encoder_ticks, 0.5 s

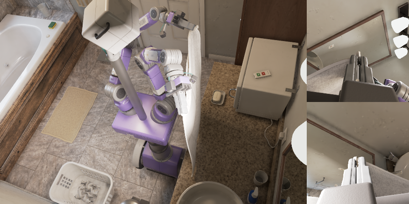R joints 110 -45 -14 82 -35 58 75, -212 -376 1722, -85 -46 -27, -17 72 -67, 4. L joints -17 55 96 65 -19 39 22, 216 -292 1718, -40 -91 11, -51 32 80, 5. Torso joints 405. Camera -624 -575 2567, 42 32 -85, 34 -92 -18
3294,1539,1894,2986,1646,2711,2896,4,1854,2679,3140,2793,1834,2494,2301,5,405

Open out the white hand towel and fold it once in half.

3295,1538,1893,2988,1645,2707,2898,0,1855,2681,3142,2793,1834,2493,2299,0,405
